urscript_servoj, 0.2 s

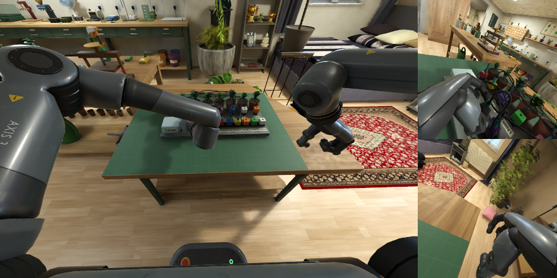R joints 135 94 -131 121 -90 106 -40, 390 -339 137, -1 0 -100, -20 -98 0, 28, tips 17 16 108, 27 77 109, 6 44 75, -13 40 67. L joints 103 37 -105 100 -139 84 13, 629 40 66, 81 -30 -50, -31 -95 6, 0, tips 13 -36 107, 25 -55 110, 6 -45 64, -14 -43 56. Torso joints 458. Base. Head -1 47. Camera 128 -3 472, 68 -2 -74, -3 -100 0
servoj([2.3525, 1.6430, -2.2849, 2.1203, -1.5767, 1.8503, -0.6994]) # right
rq_move(182) # right
set_thumb([0.017, 0.016, 0.108]) # right
set_index([0.027, 0.077, 0.109]) # right
set_middle([0.006, 0.044, 0.075]) # right
set_ring([-0.013, 0.040, 0.067]) # right
servoj([1.8026, 0.6512, -1.8311, 1.7537, -2.4190, 1.4679, 0.2320]) # left
rq_move(255) # left
set_thumb([0.013, -0.036, 0.107]) # left
set_index([0.025, -0.055, 0.110]) # left
set_middle([0.006, -0.045, 0.064]) # left
set_ring([-0.014, -0.043, 0.056]) # left
set_torso([0.458])
set_base([0.000, 0.000, 0.0000])
set_head([-0.0259, 0.8275])

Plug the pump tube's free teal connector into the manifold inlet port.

servoj([2.3507, 1.6363, -2.2839, 2.1154, -1.5732, 1.8491, -0.6997]) # right
rq_move(181) # right
set_index([0.026, 0.077, 0.108]) # right
servoj([1.7956, 0.6512, -1.8368, 1.7496, -2.4192, 1.4619, 0.2305]) # left
set_thumb([0.023, -0.063, 0.089]) # left
set_index([0.023, -0.030, 0.087]) # left
set_ring([-0.013, -0.043, 0.056]) # left
